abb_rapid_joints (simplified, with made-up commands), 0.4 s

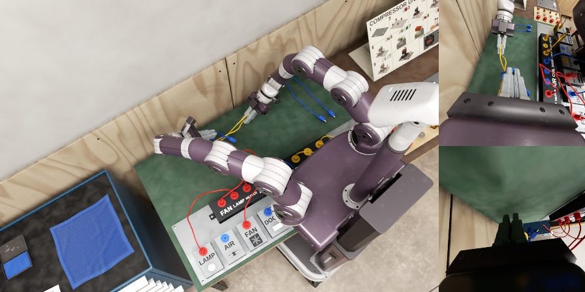R joints -6 51 26 82 -98 -46 29, 493 19 71, 8 73 -68, -99 11 0, 8. L joints 24 26 57 41 -138 -91 -135, 471 205 232, -12 -79 -60, -99 15 1, 3. Torso joints 793. Base. Camera -119 465 1554, 37 -17 -91, -64 -76 -12
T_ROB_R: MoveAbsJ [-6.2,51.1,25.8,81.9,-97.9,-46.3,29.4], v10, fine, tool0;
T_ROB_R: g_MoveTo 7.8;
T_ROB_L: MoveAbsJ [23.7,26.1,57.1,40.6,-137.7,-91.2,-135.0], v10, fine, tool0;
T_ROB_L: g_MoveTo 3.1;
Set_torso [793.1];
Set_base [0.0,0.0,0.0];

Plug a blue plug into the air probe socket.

T_ROB_R: MoveAbsJ [-1.0,52.2,27.0,82.2,-100.2,-47.7,25.6], v150, fine, tool0;
T_ROB_R: g_MoveTo 6.8;
T_ROB_L: MoveAbsJ [23.8,34.8,52.1,35.4,-136.7,-92.6,-134.0], v100, fine, tool0;
T_ROB_L: g_MoveTo 0.0;
Set_base [0.1,0.0,0.0];
